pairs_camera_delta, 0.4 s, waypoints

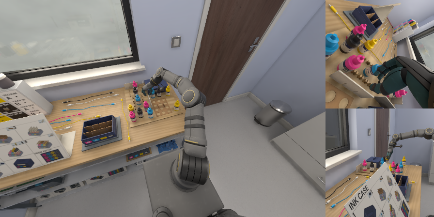R -115 -111 835, -5 48 88, -99 10 -11, 19, tips 13 23 105, 20 55 106, 6 56 106. Base. Camera 711, 0 -63 -78

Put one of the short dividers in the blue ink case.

position x=+8 y=+42 z=+59 rotation rx=+1.8 ry=-4.4 rz=-6.4 grip=+1 thumb thumb_x=+0 thumb_y=-1 thumb_z=+0 index index_x=+0 index_y=+0 index_z=+0 middle middle_x=+0 middle_y=+0 middle_z=+0 | base forward=+0 left=+0 turn_left=+0.0
